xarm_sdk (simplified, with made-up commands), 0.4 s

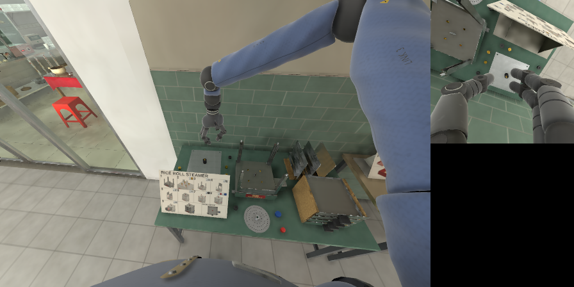R 735 75 400, -1 0 -100, -33 94 0, 31, tips 0 -28 176, 15 26 178, -15 26 178. Base. Camera 139 5 978, 70 7 -72, 10 -100 0
arm.set_servo_cartesian([734.6, 75.1, 400.3, 179.9, -0.3, -160.5])
arm.set_gripper_position(176)
arm.move_thumb(0.0, -27.8, 176.4)
arm.move_index(15.2, 26.2, 178.1)
arm.move_middle(-15.2, 26.2, 178.1)
base.move(0.0, 0.0, 0.0)

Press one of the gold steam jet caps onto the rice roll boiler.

arm.set_servo_cartesian([728.2, 78.0, 394.7, 179.8, -0.3, -145.1])
arm.set_gripper_position(178)
arm.move_thumb(0.0, -28.5, 176.6)
arm.move_index(15.2, 26.6, 178.2)
arm.move_middle(-15.2, 26.6, 178.2)
